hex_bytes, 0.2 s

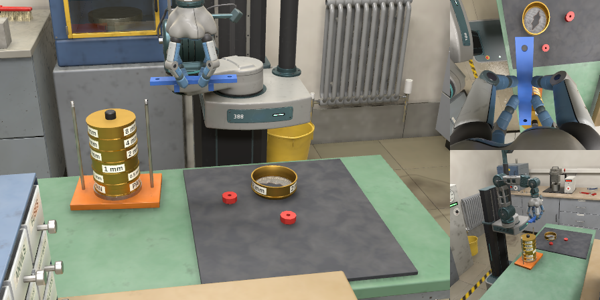R -73 431 1225, 1 100 0, -68 0 -74, 40, tips 0 -30 156, 29 0 156, 0 29 157, -29 0 157. Base. Camera 707, 0 45 89, 100 0 0

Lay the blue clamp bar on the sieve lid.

6B59E0733800800800D89800800800800800800800800800800800800800800800
